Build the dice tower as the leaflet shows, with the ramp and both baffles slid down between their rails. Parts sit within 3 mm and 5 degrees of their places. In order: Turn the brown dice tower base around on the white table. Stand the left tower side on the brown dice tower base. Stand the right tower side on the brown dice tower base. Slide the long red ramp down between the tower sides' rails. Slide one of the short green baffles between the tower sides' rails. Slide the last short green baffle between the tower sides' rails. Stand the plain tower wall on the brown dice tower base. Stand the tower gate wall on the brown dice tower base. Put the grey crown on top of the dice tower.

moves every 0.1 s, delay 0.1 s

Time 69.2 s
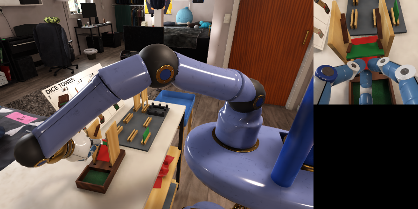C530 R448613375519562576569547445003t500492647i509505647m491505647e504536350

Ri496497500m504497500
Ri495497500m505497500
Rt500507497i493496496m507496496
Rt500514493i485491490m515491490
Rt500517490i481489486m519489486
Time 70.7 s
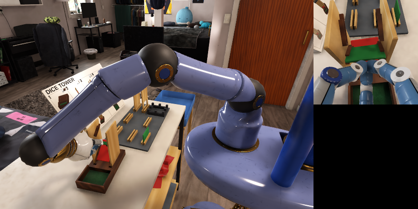C530 R448615378519562576569547445000t500496647i505504647m494504647e503536351

R501503505
R501503504
R501502503
R501501503
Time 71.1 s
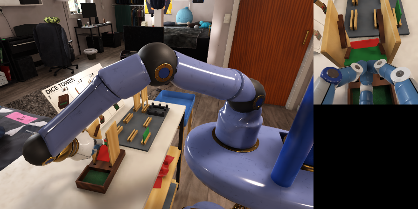C530 R449617379519562576569547445000t500496647i505504647m494504647e503536351

hold
hold
R500500500
R499497496
R499493492500501501500
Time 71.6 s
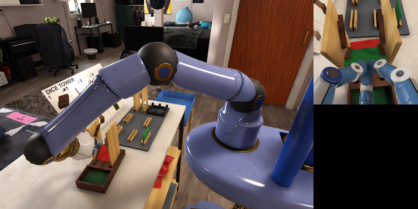C530 R449616380519562576569547445000t500496647i505504647m494504647e503536351

R498487487499502502500t500509493i486491489m514491489
R499481484498503504500t500492498i504501497m496501497
R506473488497505508500t500483500i516508500m484508500
R515467495495509511500t500483500i517509501m483509501
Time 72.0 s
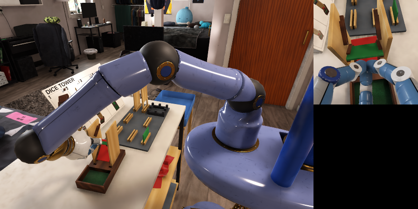C530 R448610374518564574564549441001t500491645i507504645m493504645e506531351

R523464505492513515500t500485501e529451511
R528465514491516517500
R531473523490518517500i502502500m498502500
R532482530489519517500
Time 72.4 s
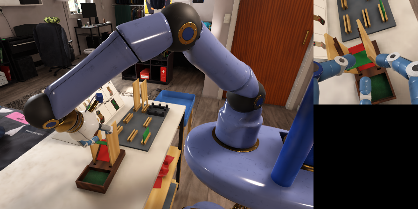C530 R459596377515576563539554425036t500474646i523513647m477513647e521509358

R529493535489521517500
R527501536489522516500
R524509536489522514500
R522514536488522513500
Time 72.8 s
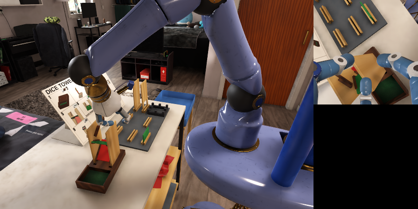C530 R471595391511589545500545411037t500473646i523513646m477513646e534496370

R520517536488523512500
R519520535487523511500
R519523535487523510500
R520526535487523509500
